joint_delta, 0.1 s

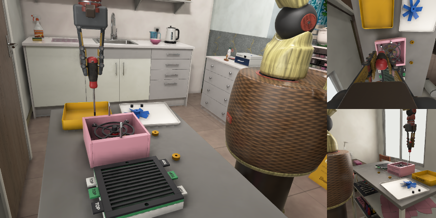R joints -10 29 24 71 1 56 82, 707 125 267, 0 1 -100, -95 -31 0, 29. Torso joints 366. Camera 510 848 434, -4 -93 -37, -100 2 7

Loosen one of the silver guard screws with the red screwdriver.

R499499499500498501757491
